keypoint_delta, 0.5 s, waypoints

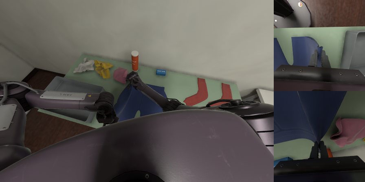R -33 720 502, 0 87 49, -95 -15 27, 5. L -175 627 108, -17 98 5, -92 -17 35, 10. Base. Head -15 62. Camera 806, 0 88 47, 100 0 0

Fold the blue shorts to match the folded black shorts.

R501500500495499502504501499 L500500500503500499495498502 B500500500 E501500
